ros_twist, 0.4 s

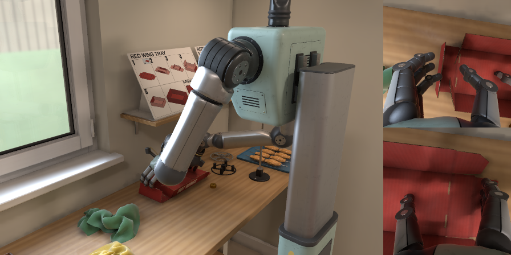R 586 -156 21, 51 6 -86, 24 -97 7, 126, tips 0 -78 144, 23 73 147, 0 74 146, -23 78 145. L 556 78 76, 49 9 -87, 14 -99 -3, 50, tips 0 35 145, 23 -33 147, 0 -33 146, -23 -16 142. Base. Camera -467 955 757, 64 -71 -31, -74 -67 0

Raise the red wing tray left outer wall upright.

right_twist: {linear: {x: 0.000, y: 0.000, z: 0.000}, angular: {x: 0.00, y: 0.00, z: 0.00}}
right_gripper: {position: 0.126}
right_thumb: {thumb_x: 0.000, thumb_y: 0.000, thumb_z: 0.000}
right_index: {index_x: 0.000, index_y: 0.000, index_z: 0.000}
right_middle: {middle_x: 0.000, middle_y: 0.000, middle_z: 0.000}
right_ring: {ring_x: 0.000, ring_y: 0.000, ring_z: 0.000}
left_twist: {linear: {x: -0.008, y: 0.089, z: -0.009}, angular: {x: -0.02, y: 0.06, z: 0.00}}
left_gripper: {position: 0.049}
left_thumb: {thumb_x: 0.000, thumb_y: 0.000, thumb_z: 0.000}
left_index: {index_x: 0.000, index_y: 0.000, index_z: 0.000}
left_middle: {middle_x: 0.000, middle_y: 0.000, middle_z: 0.000}
left_ring: {ring_x: 0.000, ring_y: -0.028, ring_z: 0.009}
cmd_vel: {linear: {x: 0.000, y: 0.000}, angular: {z: 0.000}}
